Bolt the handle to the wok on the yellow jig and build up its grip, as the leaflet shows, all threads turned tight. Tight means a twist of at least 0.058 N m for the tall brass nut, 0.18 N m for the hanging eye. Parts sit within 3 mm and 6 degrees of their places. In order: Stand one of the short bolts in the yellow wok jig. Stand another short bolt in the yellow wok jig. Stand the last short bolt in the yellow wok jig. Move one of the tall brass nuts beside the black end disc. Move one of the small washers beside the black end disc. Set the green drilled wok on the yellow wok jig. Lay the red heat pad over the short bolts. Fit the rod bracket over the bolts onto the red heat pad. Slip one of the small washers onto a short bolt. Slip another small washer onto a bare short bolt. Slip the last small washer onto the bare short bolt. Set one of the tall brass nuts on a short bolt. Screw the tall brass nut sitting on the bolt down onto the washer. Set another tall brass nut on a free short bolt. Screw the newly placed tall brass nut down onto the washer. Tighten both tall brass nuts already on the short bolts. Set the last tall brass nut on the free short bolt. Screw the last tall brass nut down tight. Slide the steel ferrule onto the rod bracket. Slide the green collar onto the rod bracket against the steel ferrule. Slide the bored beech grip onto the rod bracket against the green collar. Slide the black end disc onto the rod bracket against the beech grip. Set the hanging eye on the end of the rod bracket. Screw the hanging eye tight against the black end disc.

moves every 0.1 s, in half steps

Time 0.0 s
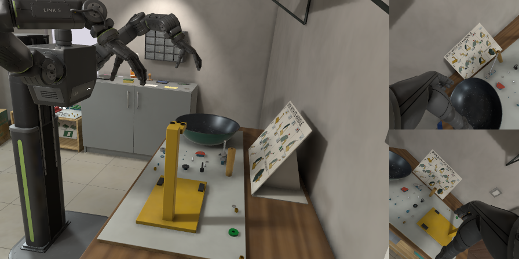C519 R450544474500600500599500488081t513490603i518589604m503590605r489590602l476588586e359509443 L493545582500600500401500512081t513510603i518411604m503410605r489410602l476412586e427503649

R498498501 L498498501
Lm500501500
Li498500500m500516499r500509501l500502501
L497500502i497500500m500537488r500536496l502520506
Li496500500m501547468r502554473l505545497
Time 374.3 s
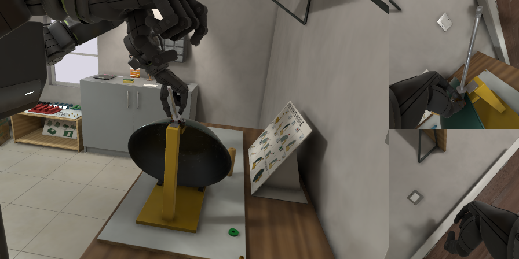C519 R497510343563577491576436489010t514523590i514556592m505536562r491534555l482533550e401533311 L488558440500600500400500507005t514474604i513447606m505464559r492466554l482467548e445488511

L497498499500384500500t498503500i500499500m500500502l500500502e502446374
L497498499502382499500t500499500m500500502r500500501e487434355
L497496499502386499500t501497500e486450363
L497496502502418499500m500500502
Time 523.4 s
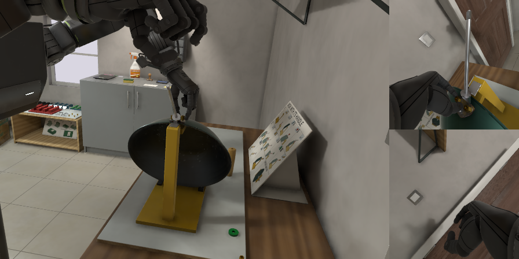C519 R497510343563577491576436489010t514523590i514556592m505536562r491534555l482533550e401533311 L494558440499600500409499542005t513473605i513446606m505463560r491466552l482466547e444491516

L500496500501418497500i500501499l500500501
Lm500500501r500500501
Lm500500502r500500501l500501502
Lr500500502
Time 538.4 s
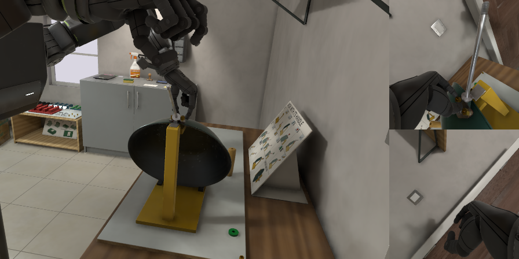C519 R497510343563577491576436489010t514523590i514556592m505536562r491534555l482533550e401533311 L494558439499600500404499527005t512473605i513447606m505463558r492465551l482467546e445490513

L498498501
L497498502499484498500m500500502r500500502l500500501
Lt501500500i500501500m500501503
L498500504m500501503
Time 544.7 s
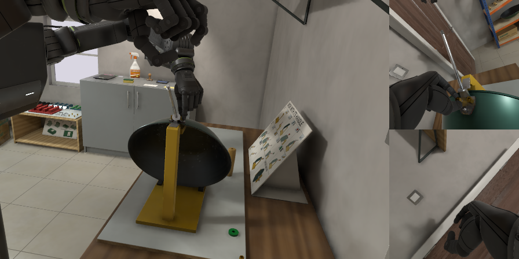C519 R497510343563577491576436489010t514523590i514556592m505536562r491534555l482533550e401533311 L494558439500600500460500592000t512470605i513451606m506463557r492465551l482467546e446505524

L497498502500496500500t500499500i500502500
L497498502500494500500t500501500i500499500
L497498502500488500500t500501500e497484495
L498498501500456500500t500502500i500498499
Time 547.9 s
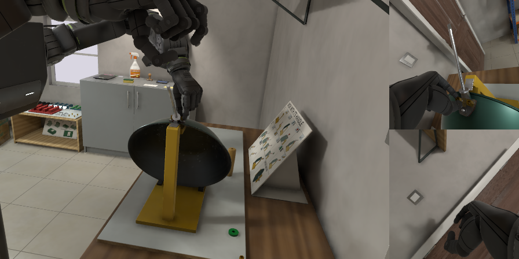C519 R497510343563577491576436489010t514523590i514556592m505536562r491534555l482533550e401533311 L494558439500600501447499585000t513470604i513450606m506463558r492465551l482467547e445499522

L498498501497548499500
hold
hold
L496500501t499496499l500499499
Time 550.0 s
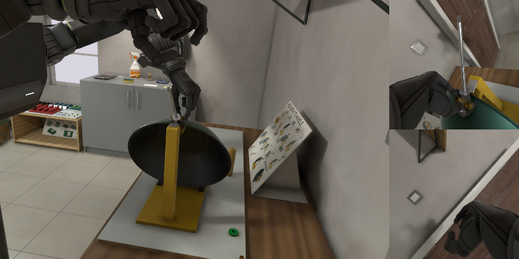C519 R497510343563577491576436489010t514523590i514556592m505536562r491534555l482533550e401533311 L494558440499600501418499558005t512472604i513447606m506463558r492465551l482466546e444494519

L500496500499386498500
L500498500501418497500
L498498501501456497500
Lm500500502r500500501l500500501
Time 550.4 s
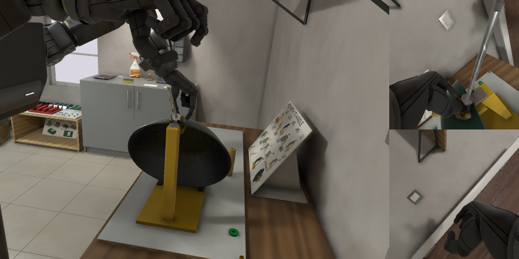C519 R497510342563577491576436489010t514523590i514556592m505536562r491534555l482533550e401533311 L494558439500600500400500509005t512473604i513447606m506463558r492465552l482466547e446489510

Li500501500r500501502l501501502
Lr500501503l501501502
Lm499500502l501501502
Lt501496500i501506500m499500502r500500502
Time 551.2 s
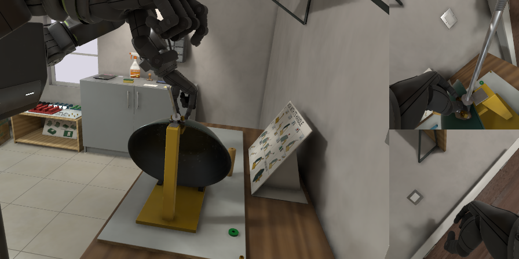C519 R497510343563577491576436489010t514523590i514556592m505536562r491534555l482533550e401533311 L494558439500600500400500508001t513471605i513451606m505464562r492466555l482467550e446489510

Li501507498m500500497r500500498l500500498
hold
Li501506498m500500497r500500498l500500498
L498500501500516500500e498502508
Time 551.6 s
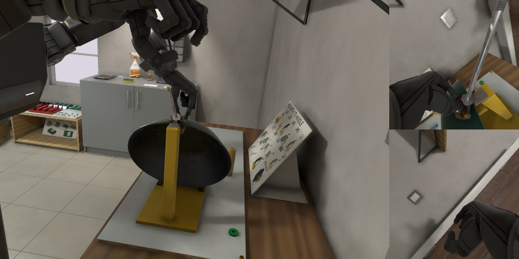C519 R497510343563577491576436489010t514523590i514556592m505536562r491534555l482533550e401533311 L494558439500600500400500508001t513471605i513451606m505463559r492466553l482467548e446489510

L498500501500544500500
L497500502500570500500m500500499r500499498l500499499
L498500504500586500500e489530555
L498500504497592499500
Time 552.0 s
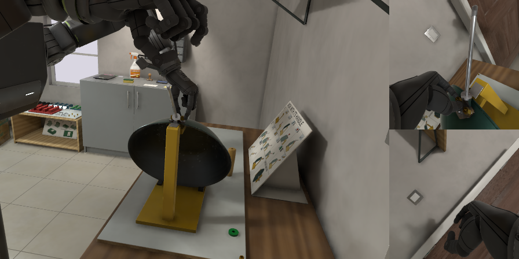C519 R497510343563577491576436489010t514523590i514556592m505536562r491534555l482533550e401533311 L494558439500600501411499546001t512470605i513451606m505463558r492465551l482466547e445492516

L498500501497592499500
L498500501497592499500
L498500501499592498500
L498498501499576498500
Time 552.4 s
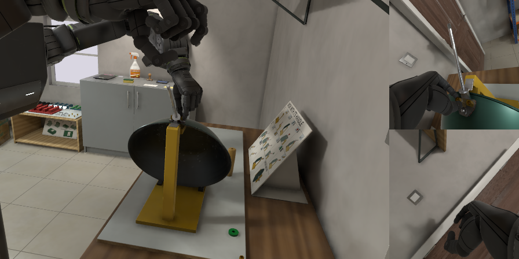C519 R497510343563577491576436489010t514523590i514556592m505536562r491534555l482533550e401533311 L494558439500600501447499585001t512470605i513451606m505463558r492465551l482466547e445500522

L497498502497548499500
hold
hold
L497500502500502500500
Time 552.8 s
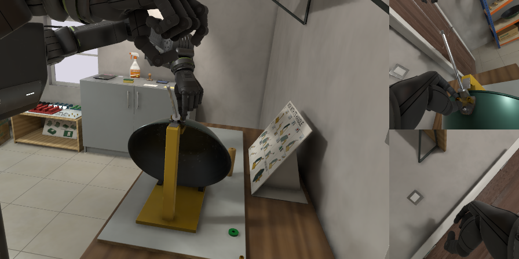C519 R497510343563577491576436489010t514523590i514556592m505536562r491534555l482533550e401533311 L494558439500600500460500592001t512470605i513451606m505463558r492465551l482466547e446505524

hold
hold
R493504514505498504500
R489510531512494507500
R484520552521490513500
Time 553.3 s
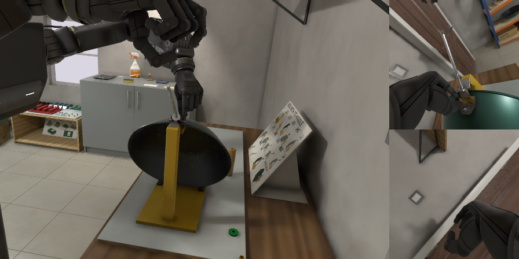C519 R496511345562578493577438488010t514523590i514556592m505536562r491534555l482533550e401533311 L494558439500600500460500592001t512470605i513451606m505463558r492465551l482466547e446505524

R479528569528488517500e514502507
R477532580533486521500e513492506 Le501494494
R477532588536484522500e514484507
R482528589537484523500e517484508
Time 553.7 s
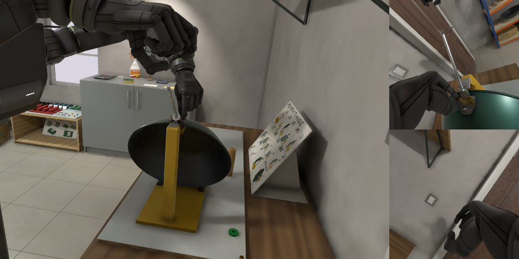C519 R493516356555583509583447484010t514523590i514556592m505536562r491534555l482533550e403533312 L494558439500600500460500592001t512470605i513451606m505463558r492465551l482466547e446504523

R487520588537484523500e525484512
R494516588538484525500e529484514
R498510588538484525500e539492522
R499512589538486525500e541498526
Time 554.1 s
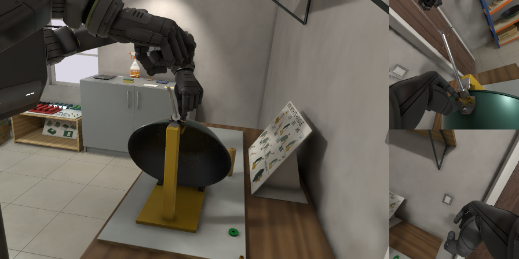C519 R491520373539585536592465482010t514523590i514556592m505536562r491534555l482533550e408530314 L494558439500600500460500592001t512470605i513451606m505463558r492465551l482466547e446504523

R494516593538488525500e544512531
R486526598538490525500e539520529
R478534601538492525500
R473540600535494524500
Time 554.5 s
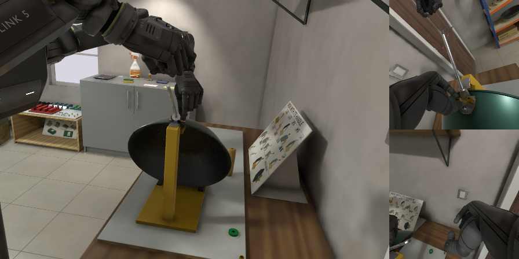C519 R490524390524579556597483482010t514523590i514556592m505536562r491534555l482533550e415532319 L494558439500600500460500592001t512470605i513451606m505463558r492465551l482466547e446503523

R472540595533494524500
R477532578526496521500
R482524555520498516500
R488512532
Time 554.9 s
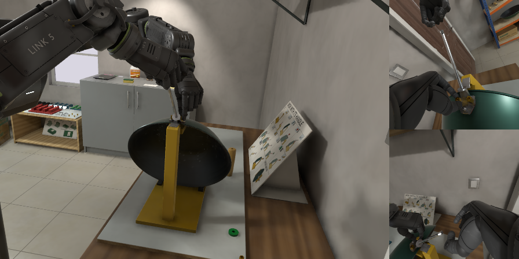C519 R486530404513571569599499483010t514523590i514556592m505536562r491534555l482533550e419537323 L494558439500600500460500592001t512470605i513451606m505463558r492465551l482466547e446503523

hold
hold
hold
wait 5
R499512513
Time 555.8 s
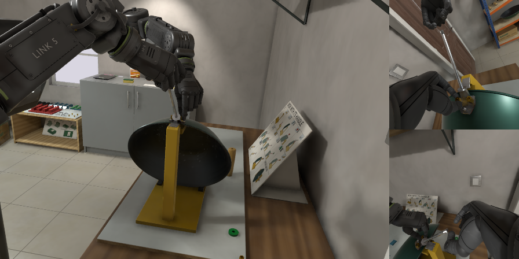C519 R485530406512570571599500483010t514523590i514556592m505536562r491534555l482533550e420538324 L494558439500600500460500592001t512470605i513451606m505463558r492465551l482466547e446503523

R501524523501498502500
R502532532
R504530531
R501520523
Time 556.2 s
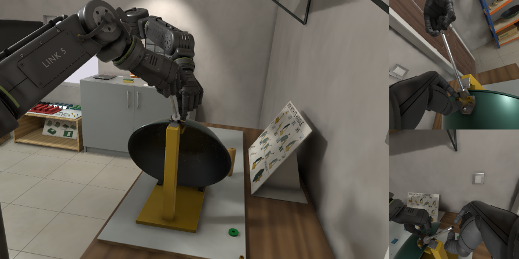C519 R486534410511570571599501484010t514523590i514556592m505536562r491534555l482533550e421541326 L494558439500600500460500592001t512470605i513451606m505463558r492465551l482466547e446503523

R499510513
hold
hold
hold
Rt501505500i501494499
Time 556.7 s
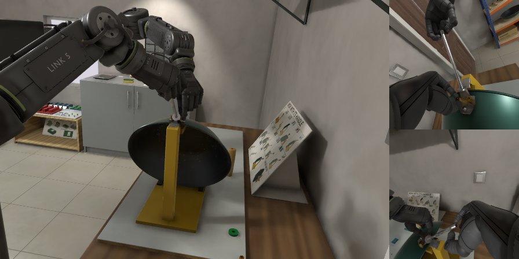C519 R486536412511569571599501484010t514524590i514556592m505536562r491534555l482533550e422541327 L494558439500600500460500592001t512470605i513451606m505463558r492465551l482466547e446503523

hold
Rt500504500i501495500
Ri501495500
Ri500495500
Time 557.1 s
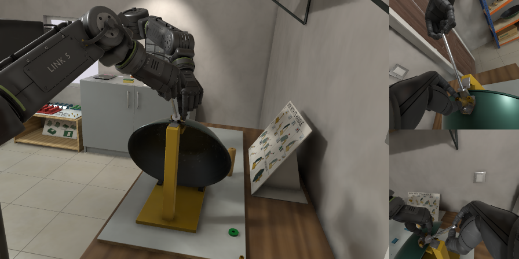C519 R486536412511569571599501484002t515528590i516549592m505536562r491534555l482533550e422541327 L494558439500600500460500592001t512470605i513451606m505463558r492465551l482466547e446503523

Rt500501500i500495500
Rt500503500i499500500
Rt500504500i500501500
Rt500502500
Rt500500499i501495498r500500499
Rt500501498i501494497m500500498r500500497l500500498
Rm500500497
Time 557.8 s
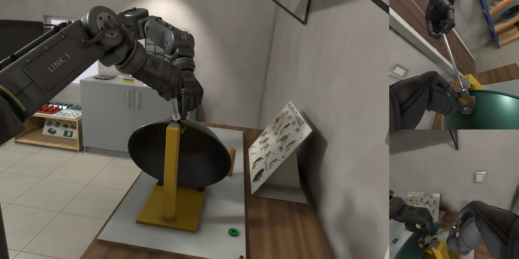C519 R486536412511569571599501484000t514530590i516547592m505536562r491534554l482533550e422541327 L494558439500600500460500592001t512470605i513451606m505463558r492465551l482466547e446503523

Rt501503499i501496499
Rm500500497r500500498l501500498
Rr500500498
Rm500500498r500500498l501501498
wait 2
R500500500i500496498m500501499r500501499l500501499
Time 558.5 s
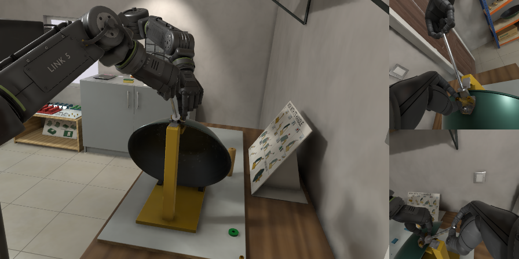C519 R486536412511569571599501484000t515530590i516546592m505536557r492534551l483533546e422541327 L494558439500600500460500592001t512470605i513451606m505463558r492465551l482466547e446503523

R503500501
hold
R500498500
hold
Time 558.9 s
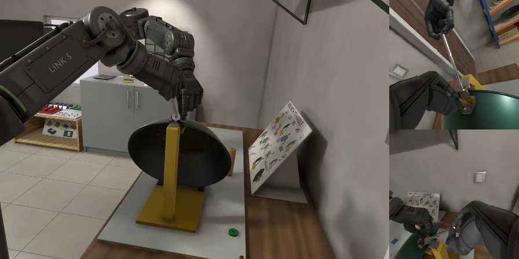C519 R487536412511569571599501484000t515529590i516546592m505537556r492535550l482534545e422541327 L494558439500600500460500592001t512470605i513451606m505463558r492465551l482466547e446503523

hold
hold
R500498500
R502498499
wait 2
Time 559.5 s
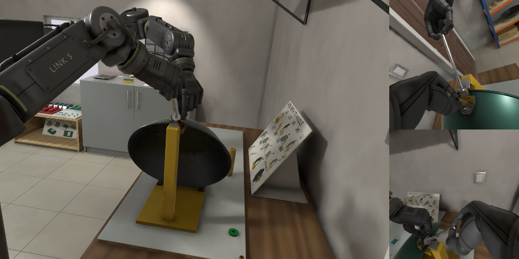C519 R487536412511569571599501484000t515529591i516546592m505537556r492535550l482534545e422541328 L494558440500600500460500592001t512470605i513451606m505463558r492465551l482466547e446503523

hold
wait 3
L497498499500498500500t500498499i500503499
L497498499500496500500t499500500i500501500
L497498499502494499500t500501500i500499500
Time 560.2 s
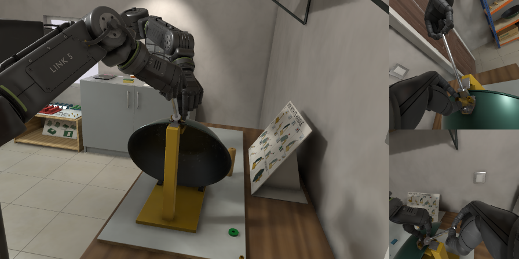C519 R487536412511569571599501484000t515529591i516546592m505537556r492535550l482534545e422541328 L494558439500600500460500591001t512471604i513451606m505463558r492465551l482466547e446503523

L498496501502488499500t500502500i500498500
L498498501500458500500t501502500i500498500
L498498501500422500500t501503500i500497500
L496498501500396500500t500501500e492446469
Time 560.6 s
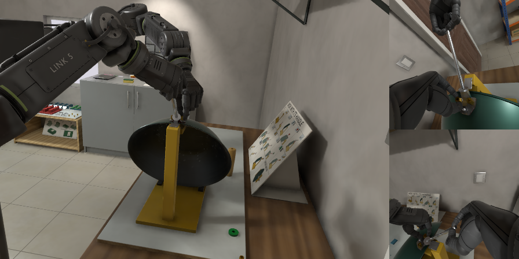C519 R488536412511569571599501484000t515529591i516546592m505537556r492535550l482534545e422541328 L494558440500600500447500585004t512473605i513449606m505463558r492465551l482466547e445498522

L494496499500384500500m500500501
L497496499499380498500
L499496498501386497500t500501500
L500498500499418496500
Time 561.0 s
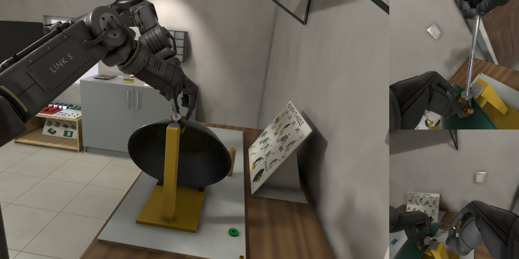C519 R487536412511569571599501484000t515529591i516546592m505537556r492535550l482534545e423542328 L494558440499600500404499527005t512473604i513447606m505463559r492465551l482466547e445491514

L499498498m500500501r500500502l500500501
R498500501 Li500501499m500500502r500501503l500501502
L498498501500496500500
Lm500500502r500501502l501501502
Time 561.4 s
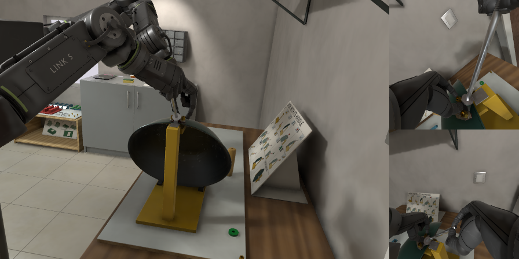C519 R487536412511569571599501484000t515529591i516546592m505537556r492535550l482534545e423542328 L494558440500600500400500508005t512474604i513448605m505463560r492466553l482467548e446489510

Lm500500502r500500502
Lt501495500i500505500l501500501
L497500499l500500501
Li500505500
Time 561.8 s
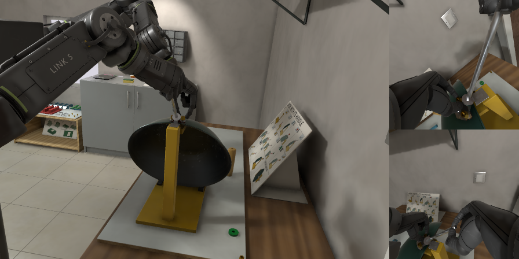C519 R487536411511569571599501484000t515529591i516546592m505537556r492535550l482534545e423542328 L494558440500600500400500508001t512471605i513450606m505463562r492466555l482467550e446489510

Lt500499500i500502500
Lt501496498i501505498m500500499r500500499l500500499
Lm500500497r500500498l500500498
Rt500504498i500498499 Lt500494499i501507498
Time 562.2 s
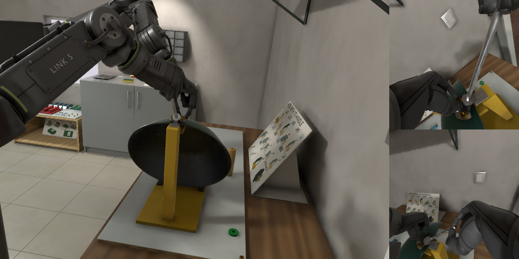C519 R487536412511569571599501484000t515529591i516546592m505537556r492535550l482534545e423542328 L494558440500600500400500508001t513470604i513451605m505463561r492466555l482467549e446489510

Lm500500497r500500497l501500498
L497500499500516500500m500500498
L497502499500544500500m500500498l500499498
L498502501500572500500e491524547
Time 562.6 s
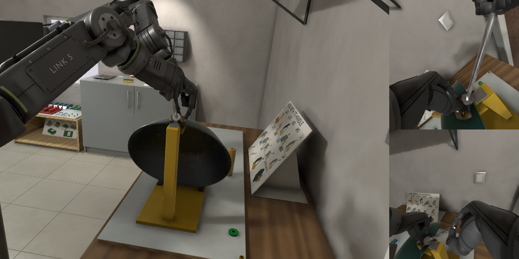C519 R487536411511569571599501484000t515529590i516546592m505537556r492535550l482534545e423542328 L494558439500600500401500512000t512470605i513451606m505463558r492466552l483467547e446490512

L498502501500586500500
L498500501500592500500
L497500499500592500500
L498500501499592498500
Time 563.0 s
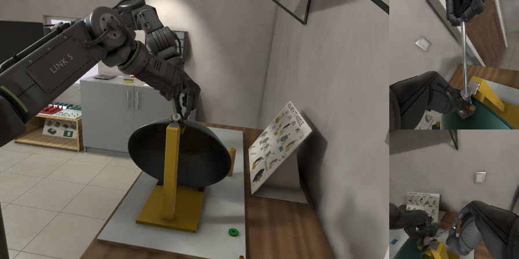C519 R487536412511569571599501484000t514530590i516546592m505537556r492535550l482534545e423542328 L494558439500600501422499563000t512469605i513451606m505463557r492466552l482466546e444496520

L498500501497592499500
L498500501497578499500
L497500499
L497500499497522499500
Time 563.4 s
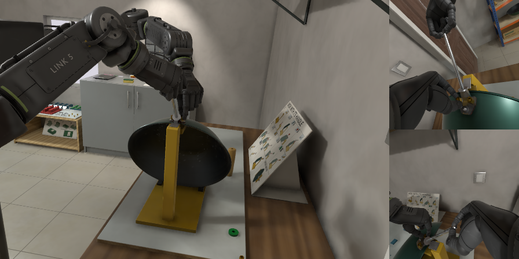C519 R488536412511570571599501484000t514530590i516546592m505537556r492535550l482534545e423542328 L494558439500600500457500590000t512470605i513451606m505463557r492466552l482466546e446504523

hold
L496500501500502500500
hold
Lt502496499i501505499r500499499
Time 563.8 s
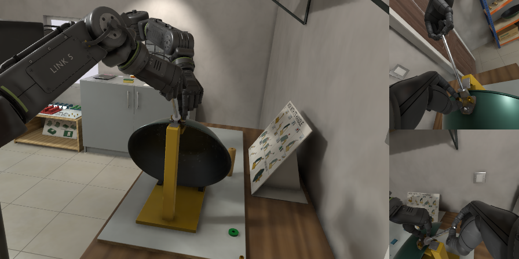C519 R488536412511569571599501484000t514530590i516546592m505537556r492535550l482534545e423542328 L494558439500600500460500592000t512470605i513451606m505463557r492466552l482466546e446505524

L497500499500498500500t500499500i500502500r500499500
L497500499500496500500t500501500i500499500r500501500
L497498499500494500500t500502500r500501501
L497498499500488500500t500502500i500498500e498484494
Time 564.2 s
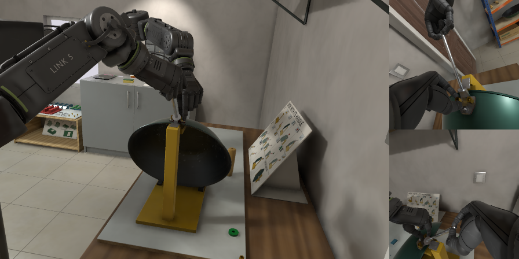C519 R487536412511569571599501484000t514530590i516546592m505537556r492535550l482534545e423542328 L494558439500600500459500591002t512471605i513450606m505463557r492466551l482466546e446505524

L498498501500458500500t500503500i500498500
L498498501501422502500t500503500i500497500
L496496501500396500500m500500501r500500501l500500501
L494496499500384500500i500499500m500500502
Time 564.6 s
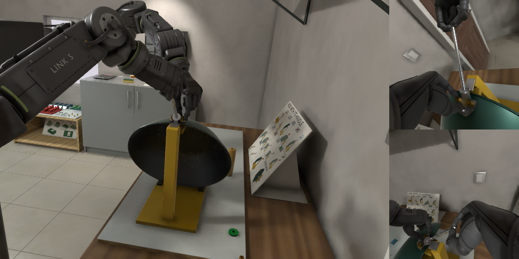C519 R488536412511569571599501484000t514530590i516546592m505537556r492535550l482534545e423542328 L494558440499600501429499570005t512473605i513447606m505463558r492466552l482466546e444496521

L497496499499382498500e505442432
L499498498501386497500
L500498500501418497500i499501499
L497498499501456497500i500501499m500500501r500500501l500501501
